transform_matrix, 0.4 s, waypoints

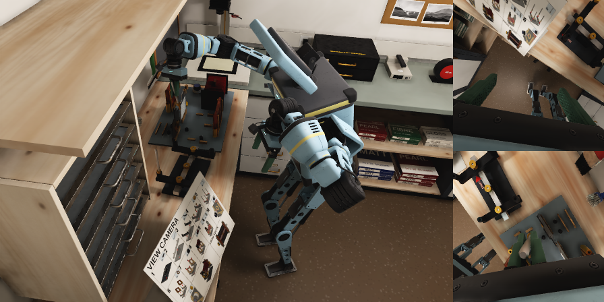R 570 -237 306, 7 23 -97, 76 -64 -10, 9. L 317 289 353, 26 0 -97, 0 -100 0, 110. Base. Camera 637 1103 1175, -17 -71 -68, -98 20 3
right matrix: 0.649 0.758 0.067 0.570 0.729 -0.645 0.231 -0.237 0.218 -0.101 -0.971 0.306; gripper: 0.009
left matrix: 0.966 -0.001 0.260 0.317 -0.001 -1.000 -0.001 0.289 0.260 0.001 -0.966 0.353; gripper: 0.110
base: 0.000 0.000 0.000

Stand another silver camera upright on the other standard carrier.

right matrix: 0.243 0.968 0.065 0.589 0.902 -0.251 0.352 -0.140 0.357 -0.027 -0.934 0.290; gripper: 0.007
left matrix: 0.966 -0.001 0.260 0.317 -0.001 -1.000 -0.002 0.289 0.260 0.001 -0.966 0.353
